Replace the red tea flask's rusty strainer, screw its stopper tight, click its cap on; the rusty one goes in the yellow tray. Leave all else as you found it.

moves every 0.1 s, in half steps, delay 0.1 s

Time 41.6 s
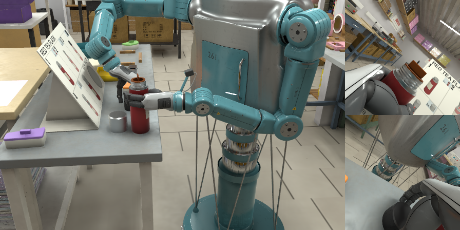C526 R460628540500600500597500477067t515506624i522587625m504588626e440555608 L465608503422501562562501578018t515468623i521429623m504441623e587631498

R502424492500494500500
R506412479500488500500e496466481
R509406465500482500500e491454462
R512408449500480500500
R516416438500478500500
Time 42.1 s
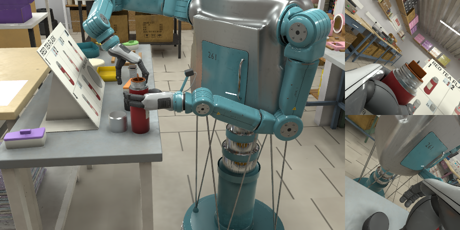C526 R462606535499600499599501487067t515506624i522587625m504588626e439546602 L465608503422501562562501578018t516468623i521429623m504441623e587631498

R518424430502478500500
R521430423502478498500
R522436417500476498500e506464397
R523444415498478500500e512466394
R523454411498480502500e520470394
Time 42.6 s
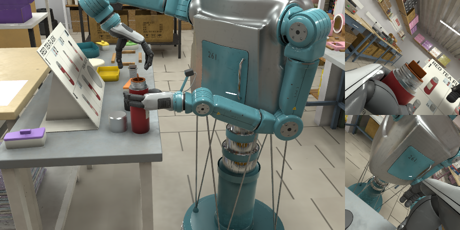C526 R467587514500600500600500508067t515506624i522587625m504588626e439536576 L465608503422501562562501578018t516468623i521429623m504441623e587631498

R522466415500484500500
R516490436500490500500
R509512463500494500500
R503512486
hold
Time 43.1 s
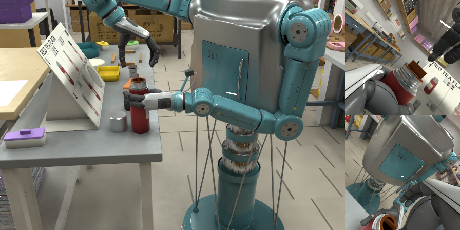C526 R472583498500600500598500519067t515506624i522587625m504588626e443535559 L465608503422501562562501578018t516468623i521429623m504441623e587631498

R500500500
hold
R500502500t500504500i500496500m500497500
R500508500500504500500t500509500i500491500m500491500
R500516500500506500500t500512500i500488500m500488500
R500520500t500511500i500488500m500488500
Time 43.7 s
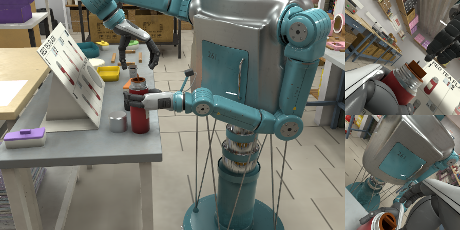C526 R472584498500600500599500517051t515513625i521579625m505580626e443536560 L465608503422501562562501578018t516468623i521429623m504441623e587631498

R500522500500502500500t500510500i500488500m500487500
R500524500t500510500i500489500m500488500
R500522500t500510500i500495500m500494500e498506500
R500516500t500503500i500496500m500496500e499502504 Lt501477492i499505500
R500510500t500504500e500500500
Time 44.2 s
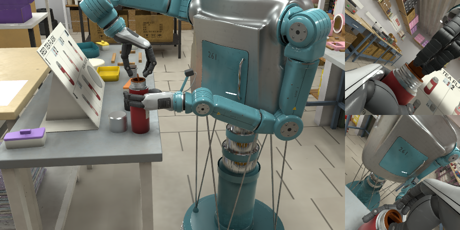C526 R472590498500600500599500516025t515527625i521566625m505566626e442538560 L465608503422501562562501578018t516468623i521429623m504441623e587632498

Rt500504499i499495499m500497499
R500504500t500503500i500499500m500499500
hold
hold
Rt500503500i500497500m500496500
